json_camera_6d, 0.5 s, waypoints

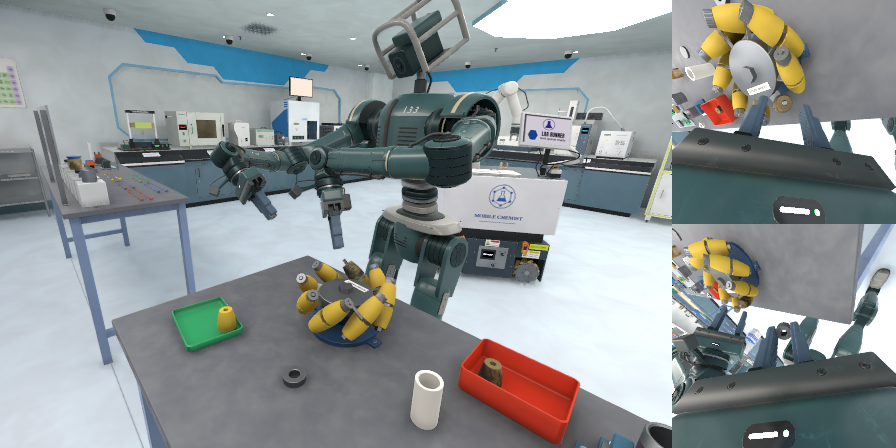R -182 -31 878, 63 78 -6, -43 42 80, 19. L 4 46 754, 15 98 -12, -8 13 99, 45. Base. Camera 424, 3 -95 -31
{"right": {"position": [-0.182, -0.031, 0.878], "rotation": [-0.645, 0.476, -0.598, -0.434, 0.416, 0.799], "gripper": 0.019}, "left": {"position": [0.004, 0.046, 0.754], "rotation": [-0.985, 0.139, -0.100, -0.082, 0.132, 0.988], "gripper": 0.045}, "base": [0.000, 0.000, 0.000]}

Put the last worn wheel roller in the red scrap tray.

{"right": {"position": [-0.204, -0.042, 0.894], "rotation": [-0.660, 0.495, -0.565, -0.408, 0.395, 0.823], "gripper": 0.009}, "left": {"position": [0.004, 0.052, 0.758], "rotation": [-0.984, 0.146, -0.098, -0.079, 0.136, 0.988], "gripper": 0.045}, "base": [0.000, 0.000, 0.000]}
